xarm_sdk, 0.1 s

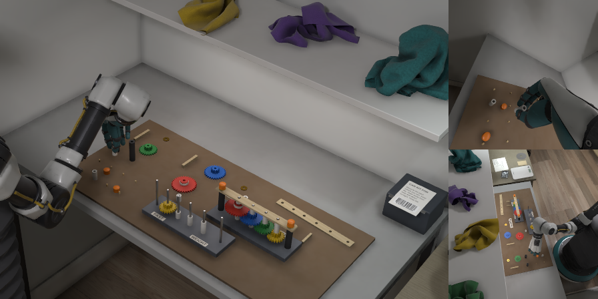R 553 -94 104, 1 0 -100, 53 85 1, 6, tips 16 37 124, 21 57 125, 4 58 125, -13 52 122, -28 54 109. Base. Camera -702 -1038 1263, 72 36 -60, 48 -88 5
arm.set_servo_cartesian([552.6, -93.6, 104.4, 179.7, 0.5, 147.7])
arm.set_gripper_position(49)
arm.move_thumb(15.6, 36.8, 124.1)
arm.move_index(21.3, 57.0, 125.1)
arm.move_middle(3.9, 57.7, 125.3)
arm.move_ring(-12.5, 51.8, 121.9)
arm.move_little(-27.7, 54.1, 108.8)
base.move(0.0, 0.0, 0.0)

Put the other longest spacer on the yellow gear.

arm.set_servo_cartesian([537.5, -139.1, 121.7, 179.9, -0.1, 139.7])
arm.set_gripper_position(0)
arm.move_thumb(15.6, 41.0, 122.5)
arm.move_index(21.1, 55.8, 125.2)
arm.move_middle(4.0, 55.8, 124.5)
arm.move_ring(-12.6, 51.8, 121.9)
arm.move_little(-27.6, 54.9, 108.8)
base.move(0.1, 0.0, 0.0)
